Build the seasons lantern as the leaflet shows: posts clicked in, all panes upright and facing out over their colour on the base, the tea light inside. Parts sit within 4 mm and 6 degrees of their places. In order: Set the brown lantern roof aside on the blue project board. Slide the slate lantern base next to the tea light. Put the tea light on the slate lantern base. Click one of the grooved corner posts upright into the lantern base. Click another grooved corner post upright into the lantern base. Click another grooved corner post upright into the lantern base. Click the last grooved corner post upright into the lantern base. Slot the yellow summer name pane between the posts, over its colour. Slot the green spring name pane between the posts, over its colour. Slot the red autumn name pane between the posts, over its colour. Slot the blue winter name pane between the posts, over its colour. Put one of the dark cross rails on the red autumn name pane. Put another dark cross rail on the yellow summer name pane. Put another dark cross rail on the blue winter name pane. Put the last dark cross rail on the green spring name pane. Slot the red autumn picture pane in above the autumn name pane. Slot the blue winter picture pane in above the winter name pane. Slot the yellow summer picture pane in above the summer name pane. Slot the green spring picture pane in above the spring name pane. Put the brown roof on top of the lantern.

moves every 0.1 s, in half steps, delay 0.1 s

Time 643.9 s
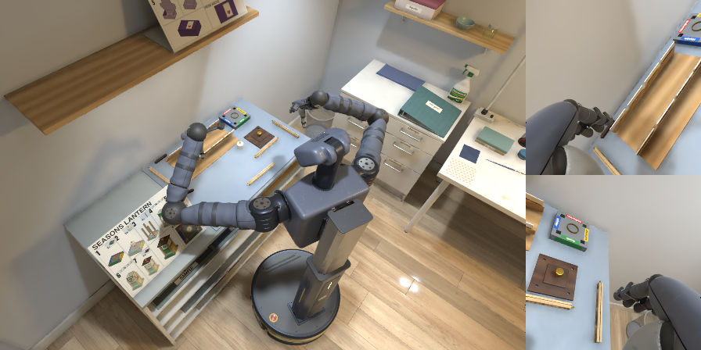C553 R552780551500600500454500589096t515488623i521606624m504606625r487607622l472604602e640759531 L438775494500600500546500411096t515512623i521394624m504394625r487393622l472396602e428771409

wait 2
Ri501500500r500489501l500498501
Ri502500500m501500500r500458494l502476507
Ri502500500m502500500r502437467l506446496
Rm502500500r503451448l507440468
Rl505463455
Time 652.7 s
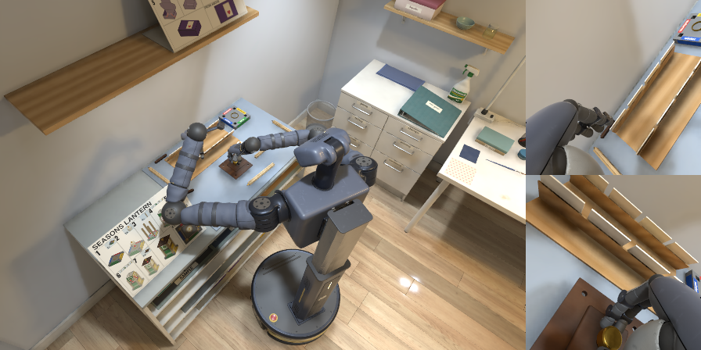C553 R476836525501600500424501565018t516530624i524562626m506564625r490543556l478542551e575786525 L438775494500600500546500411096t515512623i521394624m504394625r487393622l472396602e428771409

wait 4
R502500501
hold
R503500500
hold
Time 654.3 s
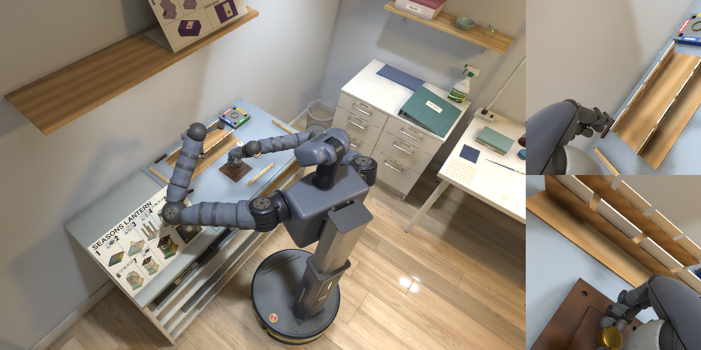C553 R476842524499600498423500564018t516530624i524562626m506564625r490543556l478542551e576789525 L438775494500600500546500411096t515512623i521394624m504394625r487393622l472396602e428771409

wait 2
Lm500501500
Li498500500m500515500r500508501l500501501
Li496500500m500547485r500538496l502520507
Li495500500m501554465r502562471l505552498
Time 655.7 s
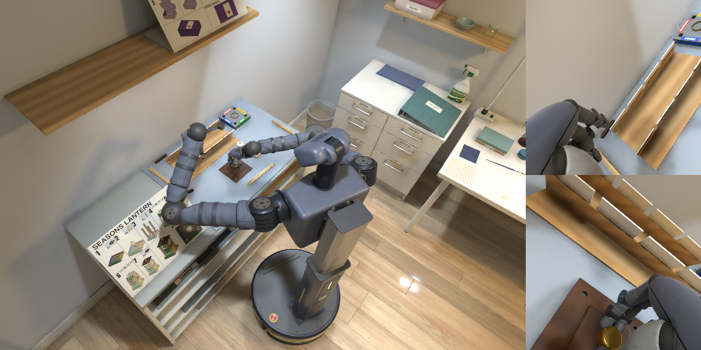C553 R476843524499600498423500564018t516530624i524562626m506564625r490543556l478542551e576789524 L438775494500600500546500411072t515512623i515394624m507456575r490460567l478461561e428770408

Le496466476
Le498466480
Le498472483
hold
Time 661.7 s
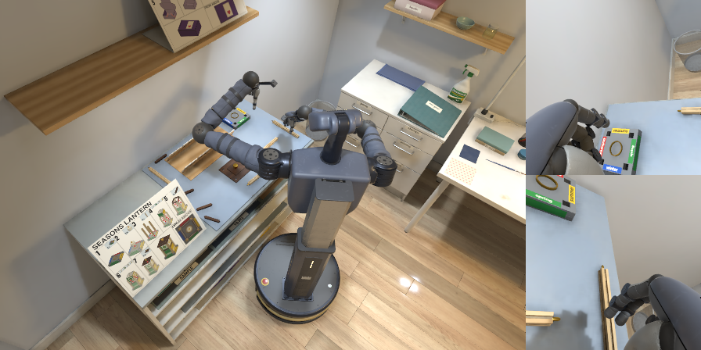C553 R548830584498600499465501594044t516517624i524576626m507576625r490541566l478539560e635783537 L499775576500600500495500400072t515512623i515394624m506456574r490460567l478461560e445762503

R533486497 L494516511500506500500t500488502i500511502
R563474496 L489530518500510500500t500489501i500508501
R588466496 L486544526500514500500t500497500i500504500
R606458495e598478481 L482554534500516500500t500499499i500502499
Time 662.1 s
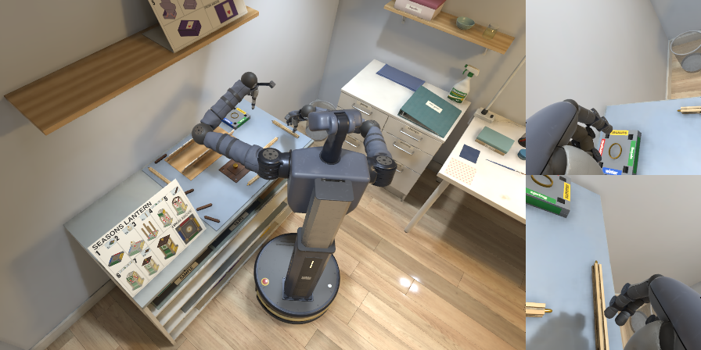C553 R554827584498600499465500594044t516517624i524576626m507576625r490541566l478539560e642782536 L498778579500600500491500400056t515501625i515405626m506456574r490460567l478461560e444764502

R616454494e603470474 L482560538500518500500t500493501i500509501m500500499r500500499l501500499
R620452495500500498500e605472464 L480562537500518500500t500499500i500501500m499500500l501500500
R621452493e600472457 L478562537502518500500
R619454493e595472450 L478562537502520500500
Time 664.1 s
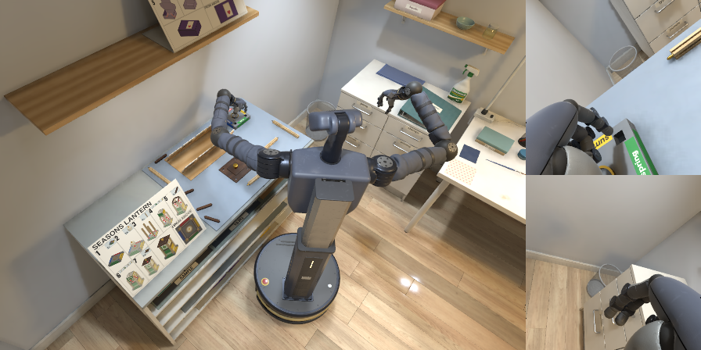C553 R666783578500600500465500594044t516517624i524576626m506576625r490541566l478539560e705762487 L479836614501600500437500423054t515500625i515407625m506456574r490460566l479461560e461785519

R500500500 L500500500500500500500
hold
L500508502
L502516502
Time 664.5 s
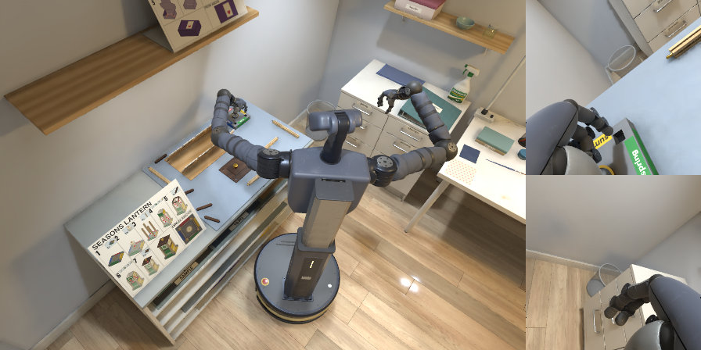C553 R666783578500600500465500594044t516517624i524576626m506576625r490541566l478539560e705762488 L478836614500600499436500423054t515500625i515407625m506456574r490460566l479461560e461785519

L503526505
L501530504502500500500
L500528502
L500520500
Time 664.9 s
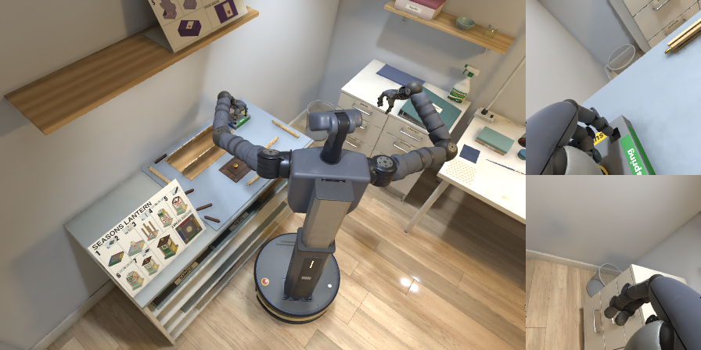C553 R666783578500600500465500594044t516517624i524576626m506576625r490541566l478539560e705762488 L479841615500600500436500423054t515500625i515407625m506456574r490460566l479461560e463787520

L500514500
L500510500
L500506500
hold
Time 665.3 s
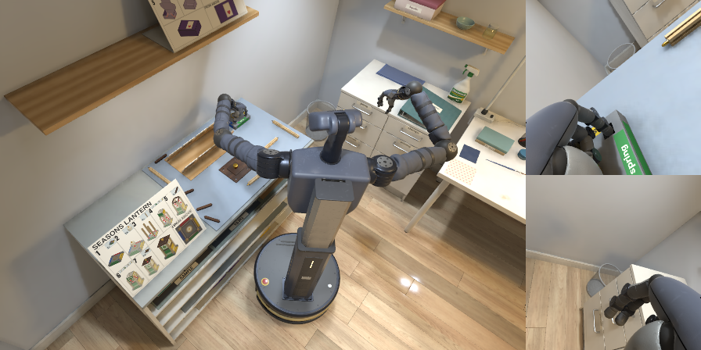C553 R666783578500600500465500594044t516517624i524576626m506576625r490541566l478539560e705762488 L479845615500600500436500423054t515500625i515407625m506456574r490460566l479461560e464788520

hold
hold
Lt500493500i500505500
Lt500491500
L500500500t499500500i500505500
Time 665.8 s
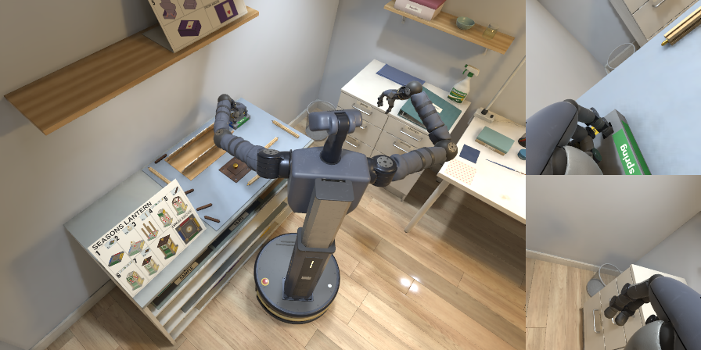C553 R666783578500600500465500594044t516517624i524576626m506576625r490541566l478539560e705762488 L479845615500600500436500423050t516498625i515410625m506456574r490460566l479461560e464788520

Lt500495500i500507500
Lt500476499i501524499m500500497r500500498l500500498
Lt502458494i503539493r500500497
Lt503453491i504543490m500500497r500500497l500500497
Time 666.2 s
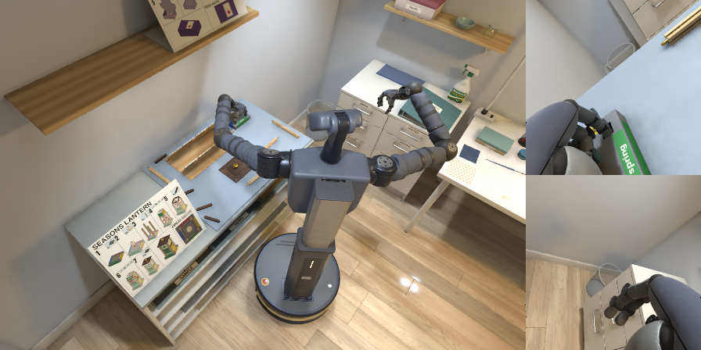C553 R666783578500600500465500594044t516517624i524576626m506576625r490541566l478539560e705762488 L479845615500600500436500423047t515497625i515413625m506456572r490460565l479461559e464788520

Lt503452490i504544489m500500497r500500497
Lm500500497r500500497l501499498
Lm500500497r500500497l501499498
Lt504454490m500500497r500500497l500499498
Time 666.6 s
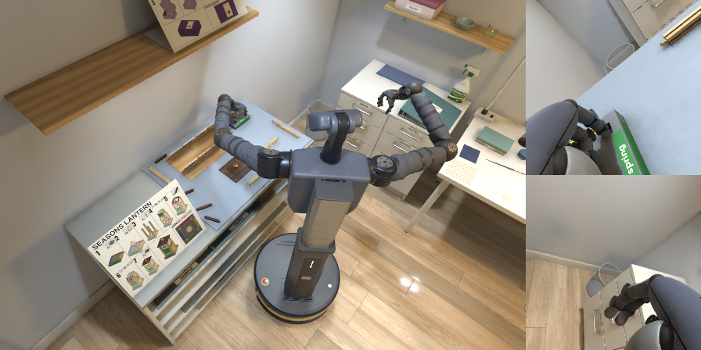C553 R666783578500600500465500594044t516517624i524576626m506576625r490541566l478539560e705762488 L479845615500600500436500423046t514495625i513413625m506456569r490460561l479460556e464788520

hold
Lt504455491i506543490m500500497r500499497l500500498
L500498502t504457492i507542491m500500497l500499498
L498494502t503459493i506540492l500499498
L506492499500494500500m500499498r499499499l500499498
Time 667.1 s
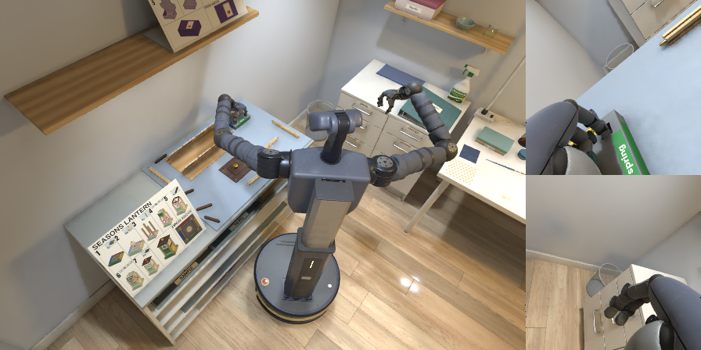C553 R666783578500600500465500594044t516517624i524576626m506576625r490541566l478539560e705762488 L479845615500600500436500423046t515496625i514413625m507456565r491459557l479459553e464788520

L518490491500486500500t502457492i503541491e477492482
L531488485500478500500t503456491r499498499
L540488478500472500500
L546488477500468500500t508458492
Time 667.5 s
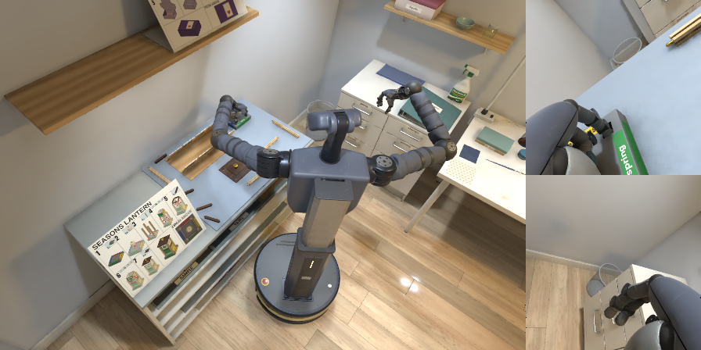C553 R665783579500600500465500594044t516517624i524576626m506576625r490541566l478539560e705762488 L481845614500600500443500418046t511495624i516413626m506455563r490458556l478458551e460787517

L544490477500468500500
L544490477500468498500t510460493i502540492
L540490476500468500500
L542490476500468500500t511461493i502539492
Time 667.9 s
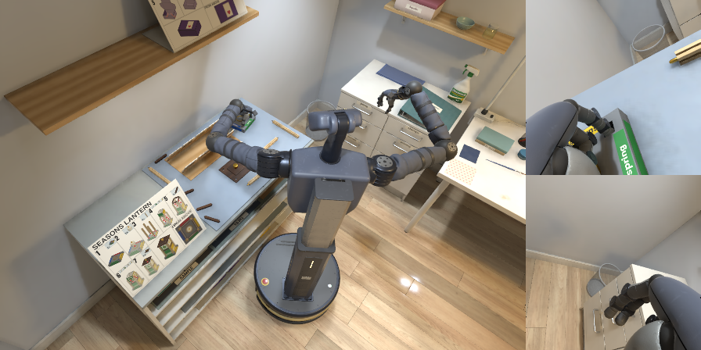C553 R666783578500600500465500594044t516517624i524576626m506576625r490541566l478539560e705762488 L490845610500600500463500407046t510495624i517412626m506455563r490457556l478458551e455787512

L542490478500466500500
L542490476500466500500
L542490476500466500500
L542490478500466500500t512461493
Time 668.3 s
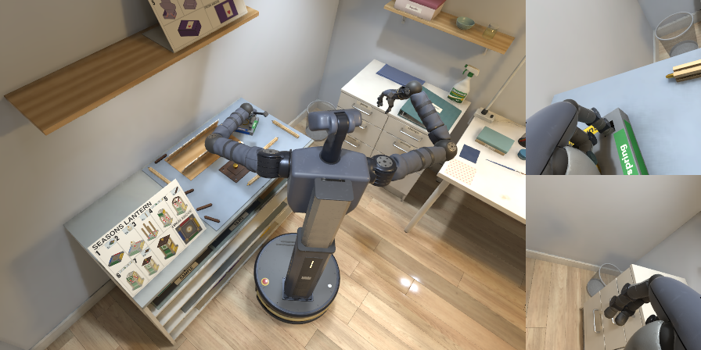C553 R665783578500600500465500594044t516517624i524576626m506576625r490541566l478539560e705762488 L498845605500600500485500401046t511494624i517412626m506455563r490457556l478458551e455788511

L542490478500466500500e514504514
L542490478500466500500
L542490478500466500500t512462493i500539492
L542492478500466500500
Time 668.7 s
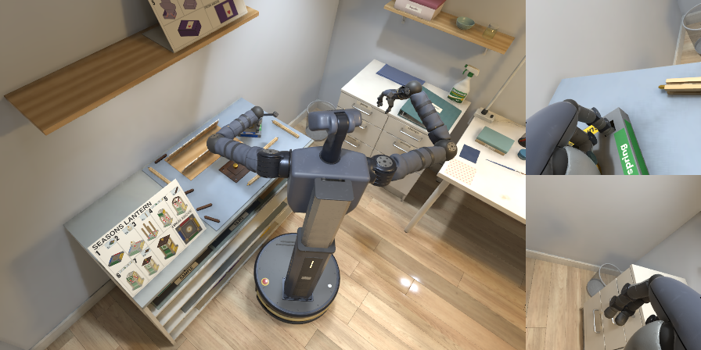C553 R665783579500600500465500594044t516517624i524576626m506576625r490541566l478539560e705762488 L506845601500600500508500400046t512494625i518412626m506455563r490457556l478458551e457789513

L537492482500470500500
L527496486500478500500t514463494i502538493
L514498490t513465494i502536494
L507500495t513466495i502535495
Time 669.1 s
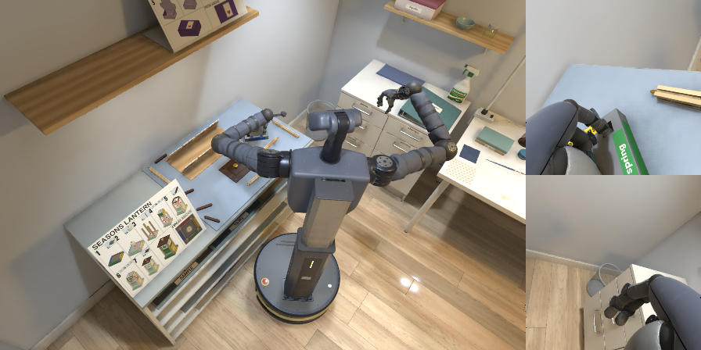C553 R665783578500600500465500594044t516517624i524576626m506576625r490541566l478539560e705762488 L512845598500600500526501404046t513494625i515412625m506455563r490457556l478458551e462793516

L507500495498496498500t513467495i502535495
Li502534495
L505500497500496500500
Lt513467495i502536495
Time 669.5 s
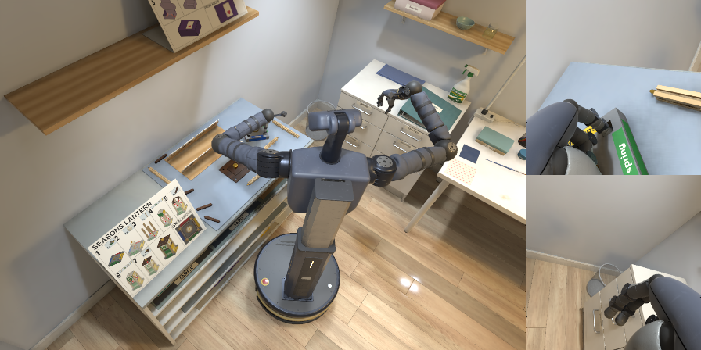C553 R665783578500600500465500594044t516517624i524576626m506576625r490541566l478539560e705762488 L512845598500600500527500404046t513494625i515411625m506455563r490457556l478458551e462793516

hold
Lt507483499i500519499
Lt500501500i501500500
Lt500502500i500499500
Lt501503500i500498500
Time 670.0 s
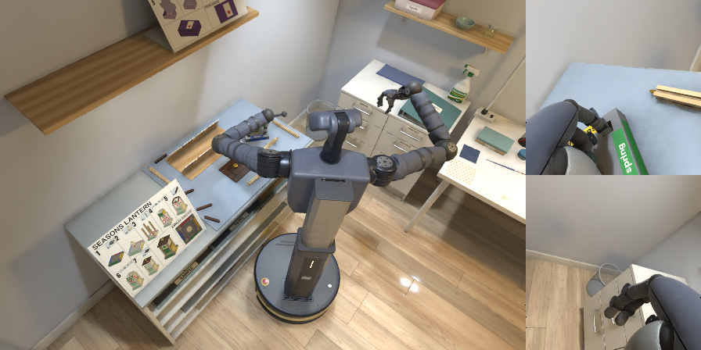C553 R665783578500600500465500594044t516517624i524576626m506576625r490541566l478539560e705762488 L513845597500600501527501404047t513494624i515409625m506455563r490457556l478458551e462793516

Lt501504500i500498500
L502500498t502506500i500497500m500501503r500501502l500501501
Lt503506500m500501507r501503503l501503503
Lt504506500i500500501m500502507r500502506l500501504
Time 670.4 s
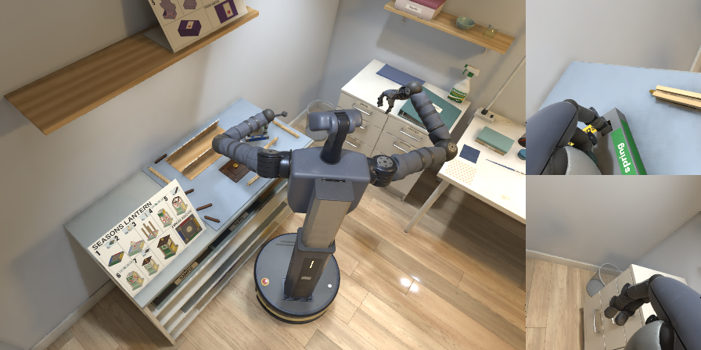C553 R666783578500600500465500594044t516517624i524576626m506576625r490541566l478539560e705762488 L513845597500600500529500404051t511496624i515406625m506455563r490458556l478458551e462793516

L502496498t505507499i500502500m500500506r500501504l500501503
L502492498t506507499m500500505l500499504
L502480498t506507499r500500502l501501504
L504466499t506508499r500500502l501501504
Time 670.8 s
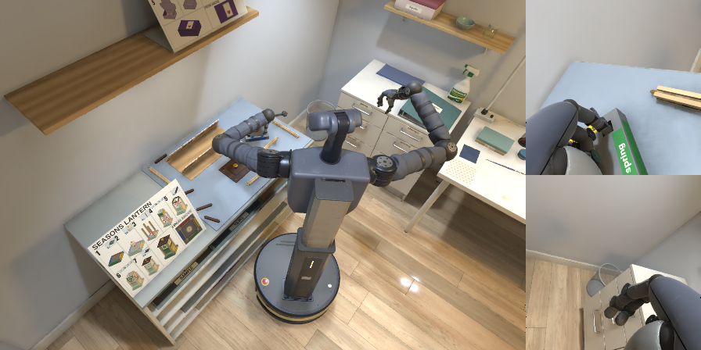C553 R665783578500600500465500594044t516517624i524576626m506576625r490541566l478539560e705762488 L513845597500600500529500404051t513497625i515407625m506457572r490460562l478460556e462793516

L504458499t506507499r500500502
L500462498t501502500r500500502
L498476500t497497500r500500502
L498490502t497496500
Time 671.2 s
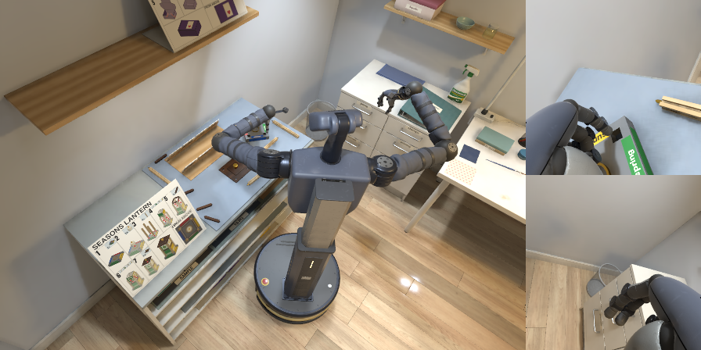C553 R666783578500600500465500594044t516517624i524576626m506576625r490541566l478539560e705762488 L513837597500600501529501404058t518505624i515407625m506457574r490460564l479461559e461791517

Lt498497500m500500501r500500501
hold
hold
L498488498498498500500
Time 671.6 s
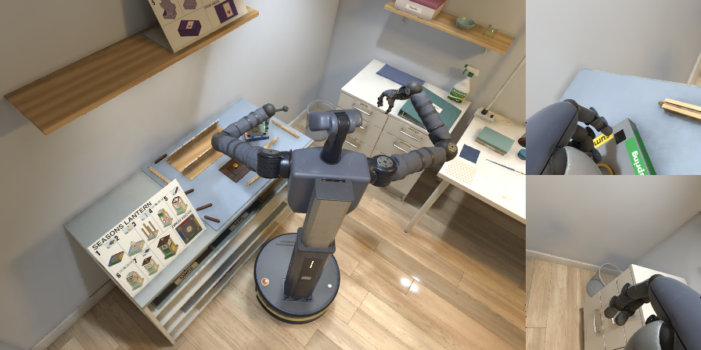C553 R666783578500600500465500594044t516517624i524576626m506576625r490541566l478539560e705762488 L513836597500600500529500404054t515501624i515407625m506457574r490460566l479461560e461790517

L492474497496494497500
L479458495493486495500
L461450488489476492500e484470497
L440446482482464485500
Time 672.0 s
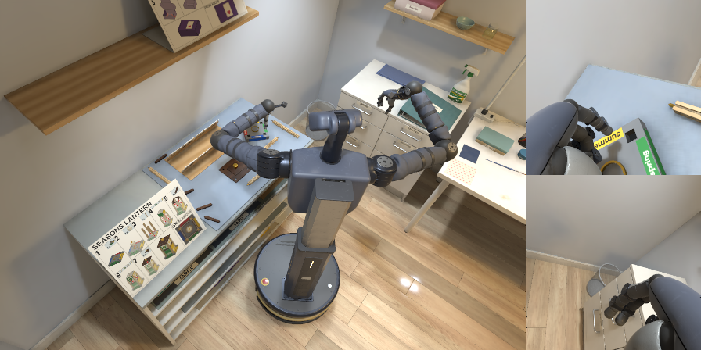C553 R666783578500600500465500594044t516517624i524576626m506576625r490541566l478539560e705762488 L510830596503600497536496407054t515501624i515407625m506457575r490460566l479461560e461788517

L427450478479454478500
L419456475479448476500
L415458472480446474500
L416458470482444471500
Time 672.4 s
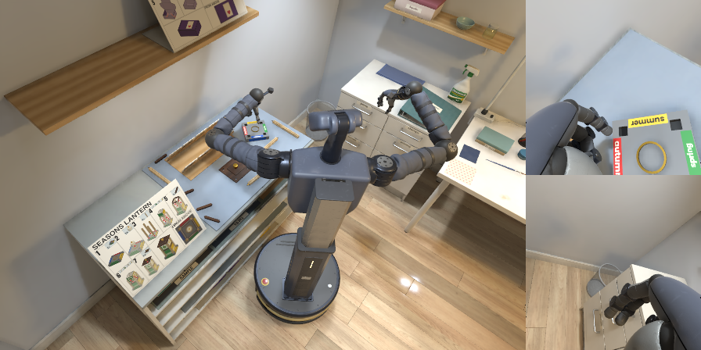C553 R666783578500600500465500594044t516517624i524576626m506576625r490541566l478539560e705762488 L495819591521597487563476426054t515501624i515407625m506457575r490460566l479461560e455782514

L416458468485444469500
L416460468489444470500
L416460468491444470500
L418460469493444468500
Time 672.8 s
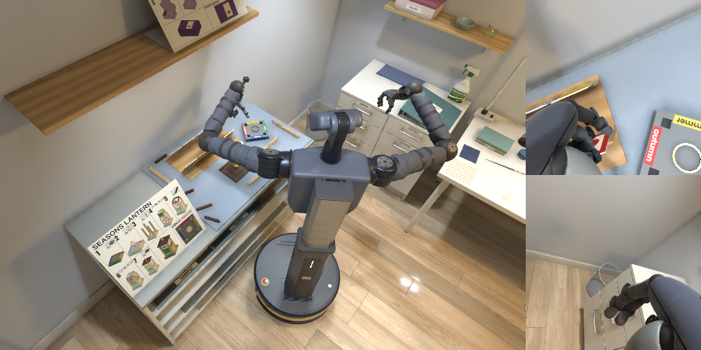C553 R666783578500600500465500594044t516517624i524576626m506576625r490541566l478539560e705762488 L481811585545589491578456455054t515501624i515406625m506457575r490460566l479461560e448778506

L418460467497444467500e464474444
L424466468501448470500e465472438
L434470471502454474500
L453478478501466482500
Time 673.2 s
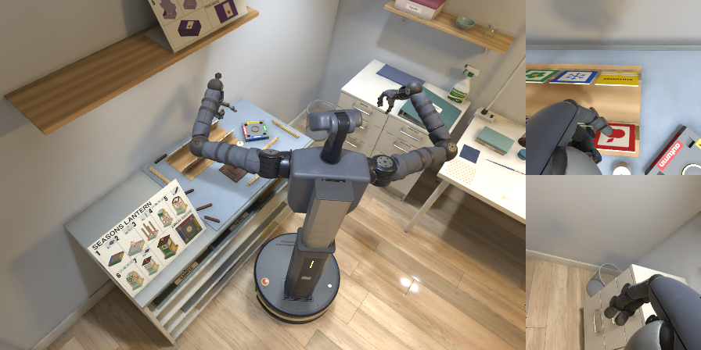C553 R666783578500600500465500594044t516517624i524576626m506576625r490541566l478539560e705762488 L462802578565574514576435492054t515501624i515406625m506457575r490460566l479461560e441773494

L470488487502478488500
L486496496501490494500
hold
L502500500500500500500
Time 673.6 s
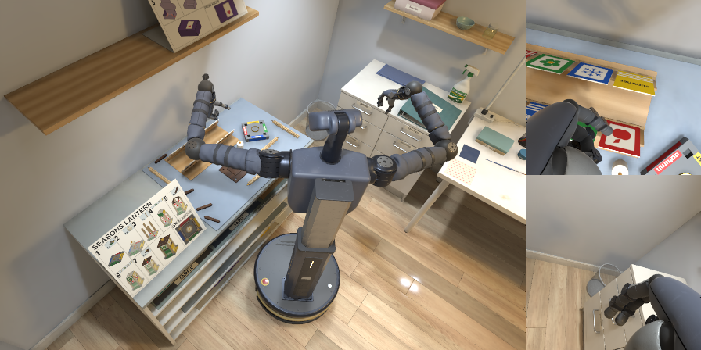C553 R666783578500600500465500594044t516517624i524576626m506576625r490541566l478539560e705762488 L457799576568569524571429502054t515501624i515406625m506457575r490460566l479461560e438770487

hold
hold
L500494500
L500488500
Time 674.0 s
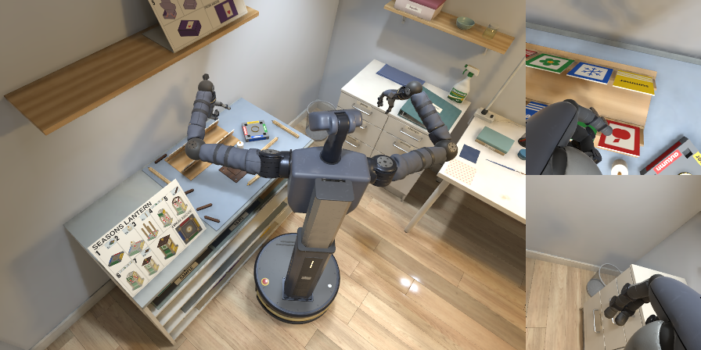C553 R666783578500600500465500594044t516517624i524576626m506576625r490541566l478539560e705762488 L457799576568569524571429502054t515501624i515406625m506457575r490460566l479461560e438771487

L500486500
L500486500
hold
hold
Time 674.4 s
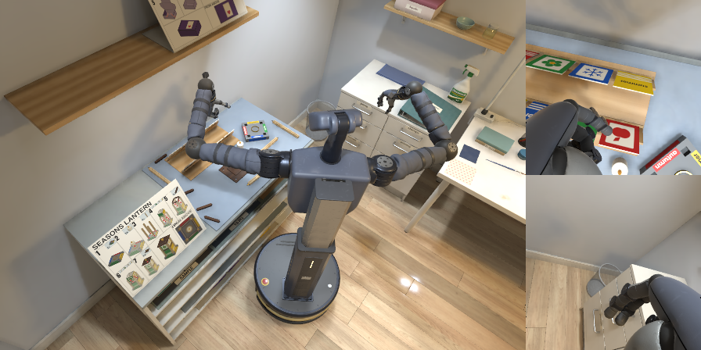C553 R666783578500600500465500594044t516517624i524576626m506576625r490541566l478539560e705762488 L457796576568569525571429502054t515501624i515406625m506457575r490460566l479461560e438770488

hold
R500496500 L500496498
R500484500e500482500 L500484498e498482498
R500468500e500466500 L500468500e500468500
R500454498e500456500 L500454500e500456500
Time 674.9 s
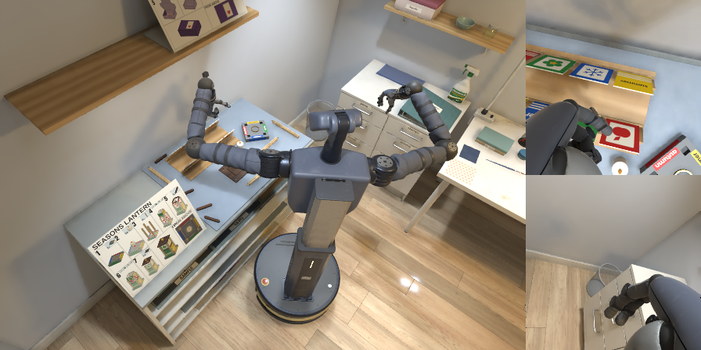C553 R666782578500600500465500594044t516517624i524576626m506576625r490541566l478539560e705761488 L457795576568569524571429502054t515501624i515406625m506457575r490460566l479461560e438769488

R498446498e500454502 L500446498e501456504
R500450500e500456502 L500450500e502458502
R500456500e500456500 L500458500e500456500
R500458500e500456500 L500456500e500454500
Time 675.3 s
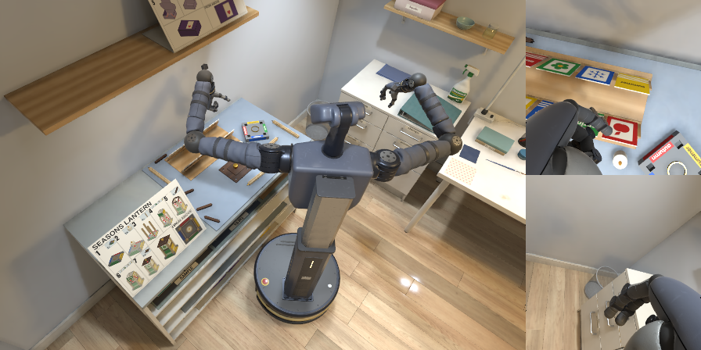C553 R666771578500600500465500594044t516517624i524576626m506576625r490541566l478539560e705751488 L457784576568569524571429502054t515501624i515406625m506457575r490460566l479461560e438760489

R500456500e500454500 L500454500e500454500
R500456500e500454500 L500456500e500454500
R500462500e500456498 L500464500e498454498
R500476500e501466496 L500476500e499464496
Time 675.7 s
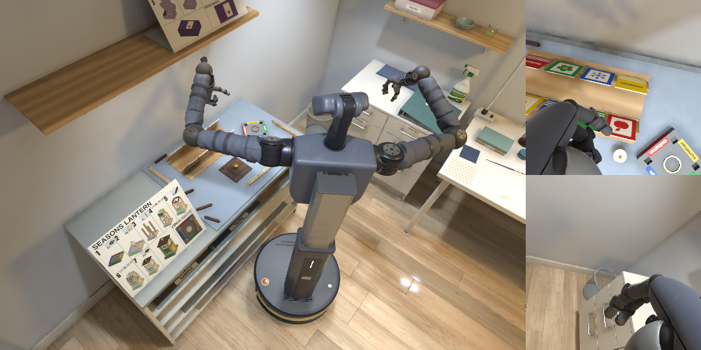C553 R666762578500600500465500594044t516517624i524576626m506576625r490541566l478539560e705741488 L457775576568569524571429502054t515501624i515406625m506457575r490460566l479461560e438750488

hold
hold
hold
hold
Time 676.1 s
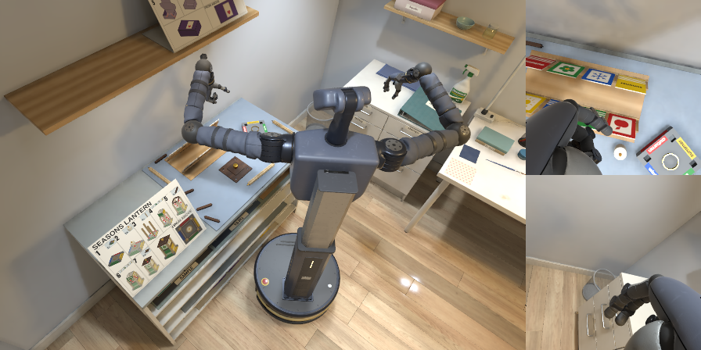C553 R665759578500600500465500594044t516517624i524576626m506576625r490541566l478539560e705737487 L457772576568569524571429502054t515501624i515406625m506457575r490460566l479461560e438745488

hold
B500500501
B500500506
B500500513
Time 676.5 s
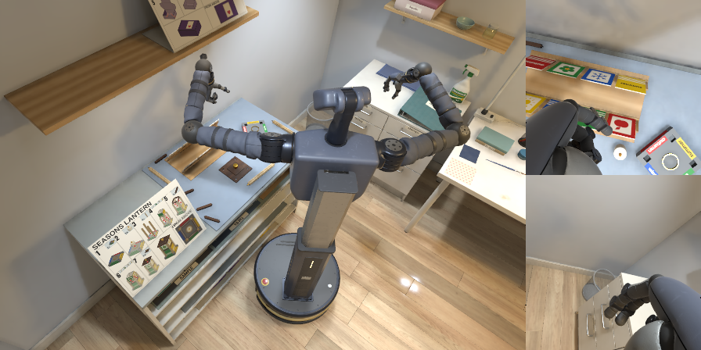C553 R665759578500600500465500594044t516517624i524576626m506576625r490541566l478539560e705737487 L457772576568569525571429502054t515501624i515406625m506457575r490460566l479461560e438746488

B500500522
L496500497 B500500530
R496498499 B500500538
L497500497 B500500545
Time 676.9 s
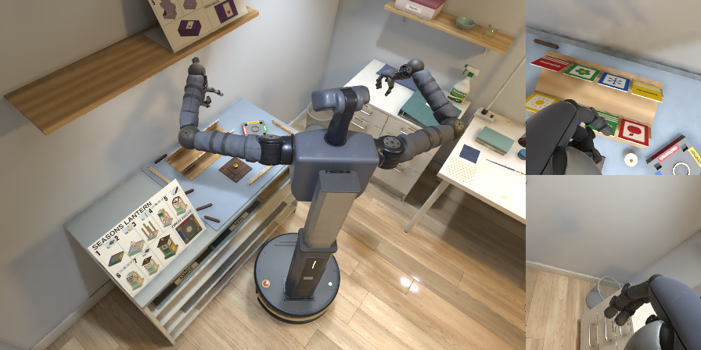C553 R658759584500600500459500591044t516517624i524576626m506576625r490541566l478539560e703737495 L450772569567569528571429506054t515501624i515406625m506457575r490460566l479461560e436745480

B500500552
R498500501 B500500558
L498500499 B499500563
B499500568
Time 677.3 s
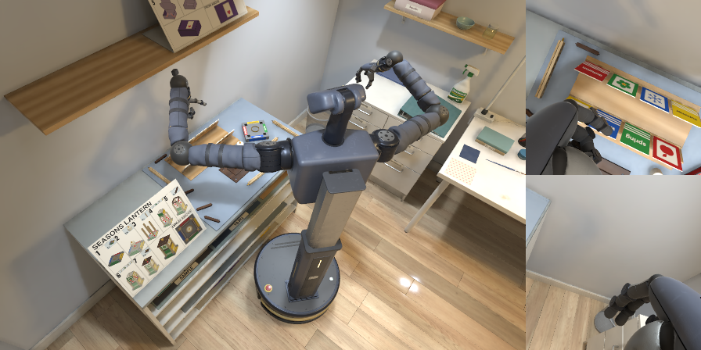C553 R631759597500600500444500583044t516517624i524576626m506576625r490541566l478539560e693737515 L429772546561569539568429518054t515501624i515406625m506457575r490460566l479461560e432745459

B499500573
L499498497 B499500577
B499500580
B499500583
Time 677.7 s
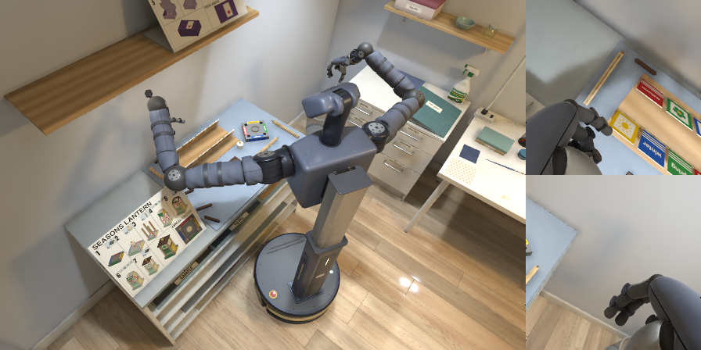C553 R596759606500600500427500569044t516517624i524576626m506576625r490541566l478539560e675737539 L410772512551569552563429533054t515501624i515406625m506457575r490460566l479461560e431745429

R498498499 L501500498500498500500 B499500584
B499500585
B499500585
B499500584
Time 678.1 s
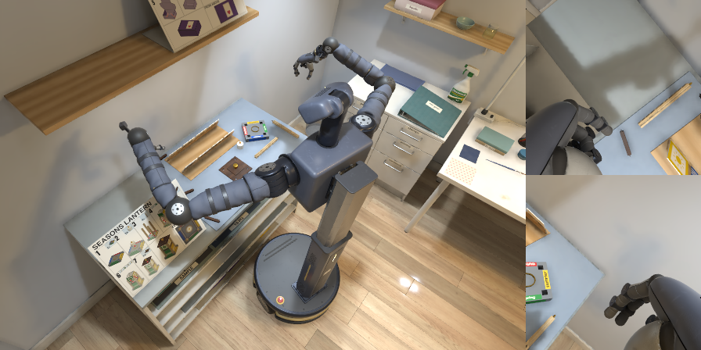C553 R560759607500600500414500551044t516517624i524576626m506576625r490541566l478539560e648737561 L398772475538569562554429546054t515501624i515406625m506457575r490460566l479461560e439745394

B499500582
B499501580
B499501577
B499501573
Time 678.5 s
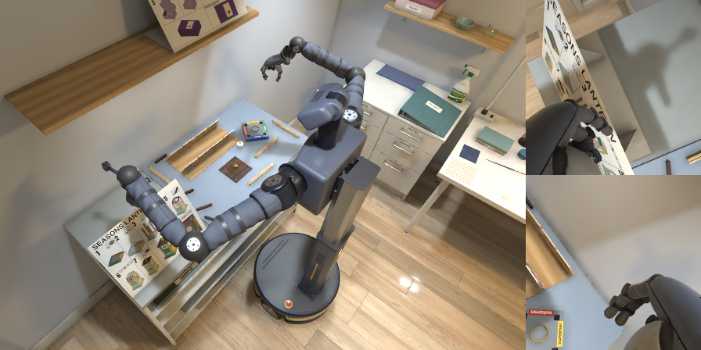C553 R520759599500600500404500529044t516517624i524576626m506576625r490541566l478539560e616737576 L395772432522569569541429558054t515501624i515406625m506457575r490460566l479461560e455745363

R503500501 B499501568
B499501563
L501498502 B499501557
B499501551
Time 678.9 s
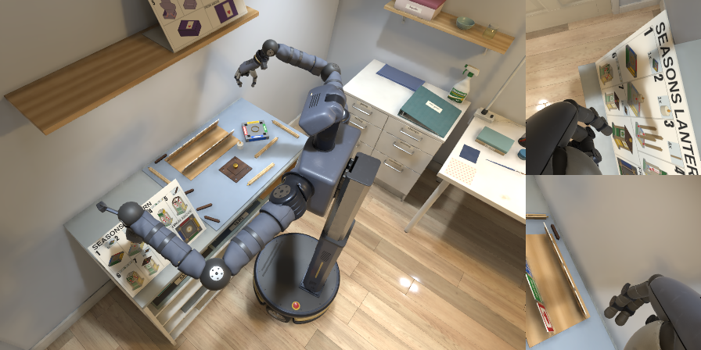C553 R486759584500600500400500506044t516517624i524576626m506576625r490541566l478539560e588737583 L402772392505569572527429565054t515501624i515406625m506457575r490460566l479461560e473745341

B499501544
R502500502 L500500502 B499501537
B500501529
L500500502500502500500 B500501521
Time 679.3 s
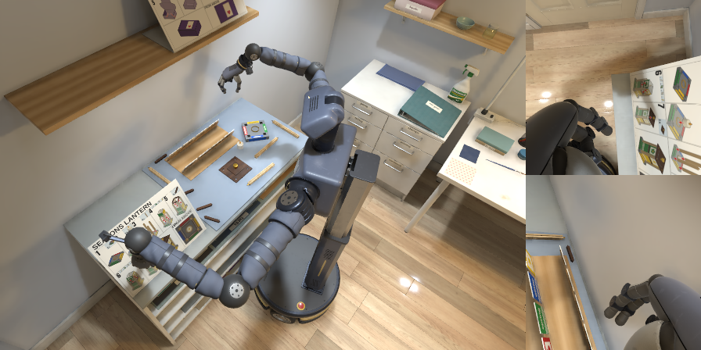C553 R470759573500600500400500495044t516517624i524576626m506576625r490541566l478539560e569737584 L409772373497569573519429568054t515501624i515406625m506457575r490460566l479461560e488745329

B499501512
R502500504 L498498504 B499501505
hold
hold
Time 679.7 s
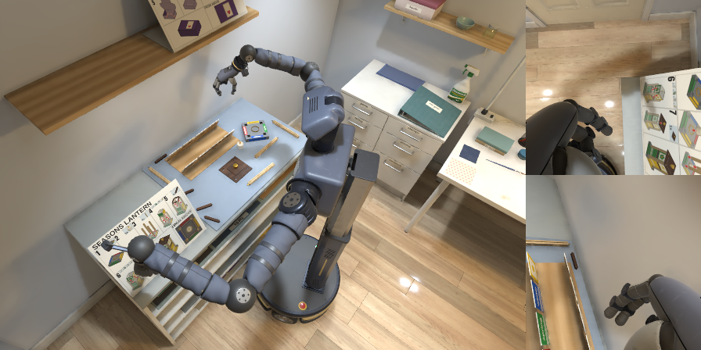C553 R465759569500600500400500491044t516517624i524576626m506576625r490541566l478539560e563737583 L412772367494569573517429568054t515501624i515406625m506457575r490460566l479461560e492745326

hold
L500502500
hold
hold
